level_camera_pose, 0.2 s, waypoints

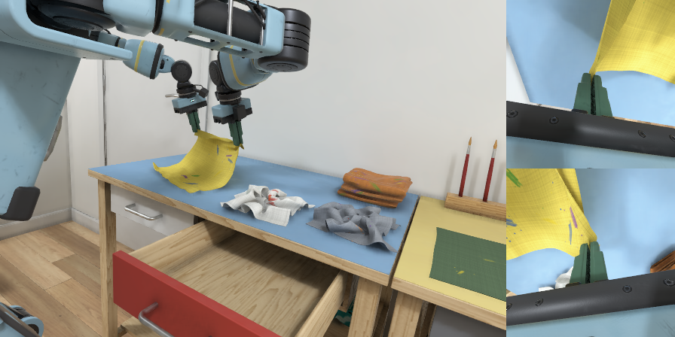R -34 139 928, 23 95 20, 72 -31 62, 2. L -200 137 1130, 24 95 20, -72 31 -62, 3. Base. Camera 1058, 2 23 97, 100 -9 0
R491535482523595520572469562002 L450534533524595520428531438003 B500500500

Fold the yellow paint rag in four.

R493536484526594522571466561000 L452535534527594522428535439005
